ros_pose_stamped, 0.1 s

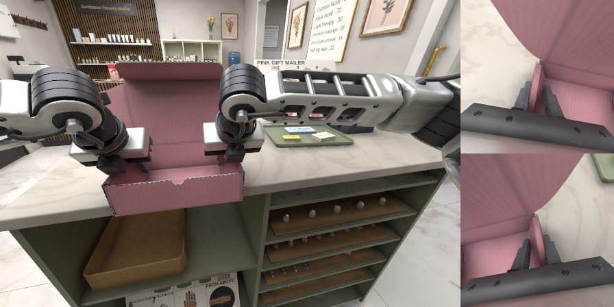R 496 -87 916, 59 -1 -81, -3 -100 -1, 26. L 503 122 914, 59 -3 -80, -4 -100 0, 26. Base. Head -12 27. Camera 129 -18 1121, 87 -18 -45, -20 -98 0
right_pose: {position: {x: 0.4955, y: -0.0872, z: 0.9164}, orientation: {x: 0.951, y: -0.016, z: 0.310, w: 0.001}}
right_gripper: {position: 0.0264}
left_pose: {position: {x: 0.5034, y: 0.1218, z: 0.9138}, orientation: {x: 0.950, y: -0.017, z: 0.313, w: 0.008}}
left_gripper: {position: 0.0261}
base: {forward: 0.0000, left: 0.0000, turn_left: 0.000}
head: {pan: -0.202, tilt: 0.468}

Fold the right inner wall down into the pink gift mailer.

right_pose: {position: {x: 0.4962, y: -0.0893, z: 0.9125}, orientation: {x: 0.951, y: -0.014, z: 0.309, w: 0.005}}
right_gripper: {position: 0.0234}
left_pose: {position: {x: 0.5039, y: 0.1225, z: 0.9127}, orientation: {x: 0.950, y: -0.017, z: 0.311, w: 0.005}}
left_gripper: {position: 0.0250}
base: {forward: -0.0001, left: 0.0000, turn_left: 0.000}
